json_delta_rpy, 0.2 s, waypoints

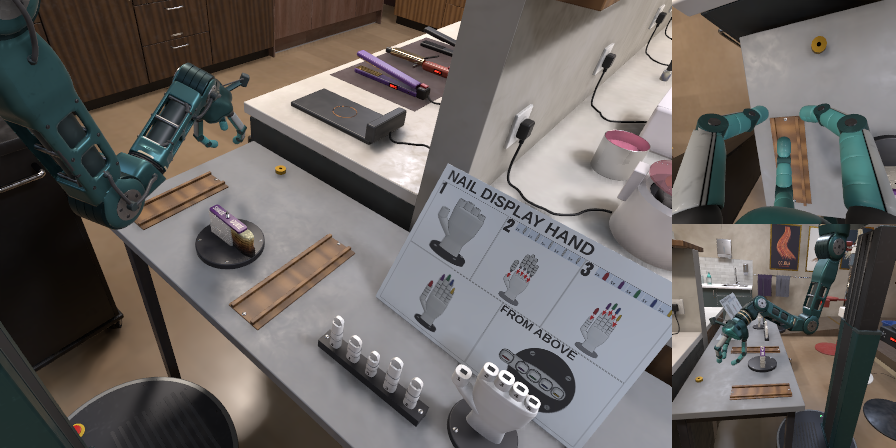R 483 236 139, 32 19 -93, -48 -81 -33, 43, tips 0 -30 152, 26 15 152, -26 15 153. Base. Camera 17 -617 701, 54 52 -66, 74 -67 8

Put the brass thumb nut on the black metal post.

{"arm": {"position": {"x": 51.5, "y": -15.6, "z": -10.2}, "rotation": {"roll": -4.8, "pitch": 9.0, "yaw": -8.6}, "thumb": {"thumb_x": 0.0, "thumb_y": -0.1, "thumb_z": 0.0}, "index": {"index_x": 0.1, "index_y": 0.0, "index_z": -0.1}, "middle": {"middle_x": 0.1, "middle_y": 0.0, "middle_z": -0.1}}}
